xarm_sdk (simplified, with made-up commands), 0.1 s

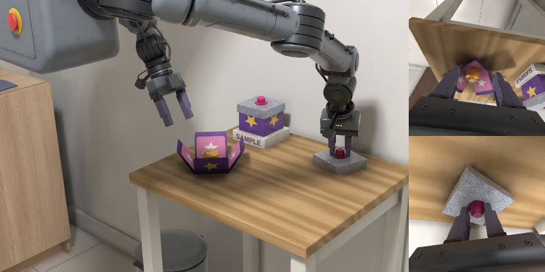R 673 -243 43, 30 16 -94, -48 88 0, 30. L 430 126 110, 2 -47 -88, 100 3 0, 64. Base. Camera -596 -1114 708, 62 69 -38, 73 -68 -4
right.set_servo_cartesian([672.9, -242.8, 42.9, -179.7, 20.0, -151.3])
right.set_gripper_position(270)
left.set_servo_cartesian([430.4, 126.3, 110.0, 179.9, 27.9, 91.6])
left.set_gripper_position(580)
base.move(0.0, 0.0, 0.0)

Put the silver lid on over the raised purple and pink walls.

right.set_servo_cartesian([672.9, -242.8, 40.9, -179.6, 20.0, -151.3])
right.set_gripper_position(225)
left.set_servo_cartesian([430.0, 126.6, 109.8, 179.9, 27.9, 91.6])
base.move(-0.1, 0.0, 0.0)
